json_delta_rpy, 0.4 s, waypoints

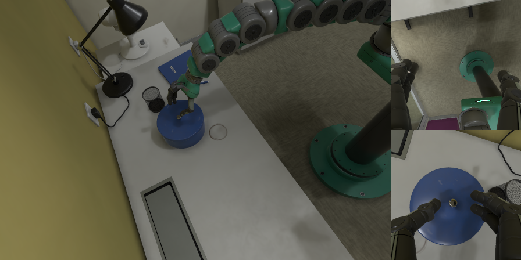R 984 -277 174, 56 -4 -82, 26 -94 22, 45, tips 0 -32 145, 12 30 147, -12 31 147. L 514 284 347, 0 0 -100, -14 -99 0, 126, tips 0 75 145, 12 -74 147, -12 -74 147. Camera 996 252 854, -5 -51 -86, -93 35 -15

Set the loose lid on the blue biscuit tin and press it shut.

{"right": {"position": {"x": -33.5, "y": 1.8, "z": 50.0}, "rotation": {"roll": 0.1, "pitch": 0.6, "yaw": 0.0}, "thumb": {"thumb_x": 0.0, "thumb_y": -0.5, "thumb_z": -0.3}, "index": {"index_x": 0.0, "index_y": 0.5, "index_z": -0.1}, "middle": {"middle_x": 0.0, "middle_y": 0.4, "middle_z": -0.1}}, "left": {"position": {"x": 0.0, "y": 0.5, "z": -0.6}}}
